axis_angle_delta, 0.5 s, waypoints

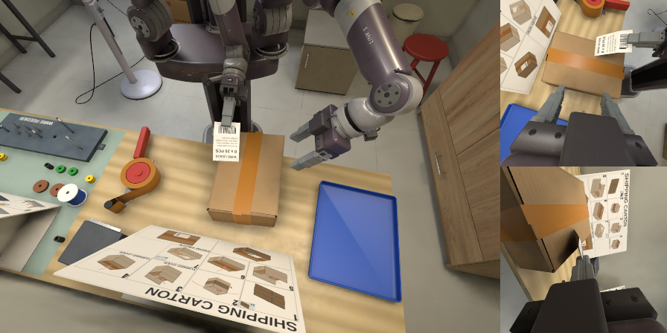R 382 41 161, 92 -17 -36, 36 -5 93, 0. L 524 218 223, -7 -57 -82, -99 12 0, 70. Base. Camera 813 103 680, -48 0 -88, 3 100 -1

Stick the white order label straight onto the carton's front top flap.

right position: 1.4 1.2 4.0; rotation: 0.03 0.12 -0.99 0.9; gripper: 0.0
left position: 2.2 -1.2 -1.5; rotation: 0.53 -0.23 -0.82 0.6; gripper: 1.4
base: 0.0 0.0 0.0
